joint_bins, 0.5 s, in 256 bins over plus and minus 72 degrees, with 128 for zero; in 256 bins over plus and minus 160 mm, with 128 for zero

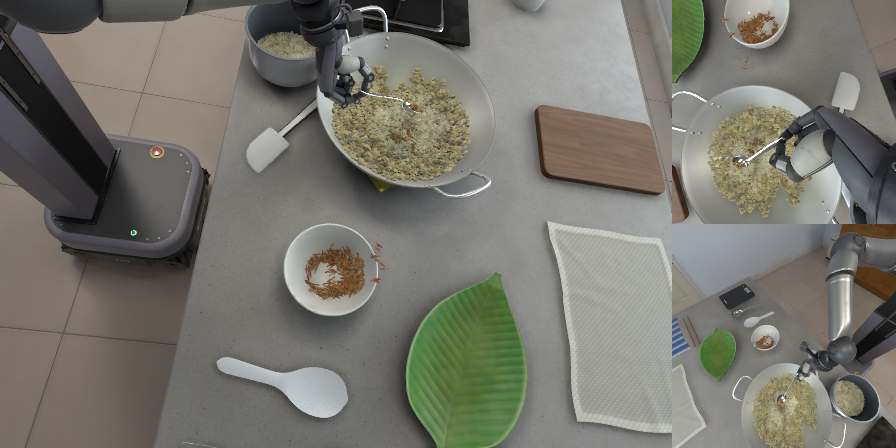R joints 111 25 55 84 81 61 41, 641 -97 158, 87 10 -48, -40 -43 -81, 0, tips 14 32 90, 16 42 91, 5 38 52, -8 37 47. Torso joints 817. Camera 548 -543 682, 11 37 -92, 98 9 15

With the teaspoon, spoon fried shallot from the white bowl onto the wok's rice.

124 104 122 97 134 152 75 0 128 128 128 128 128 128 128 128 128 128 128 128 128
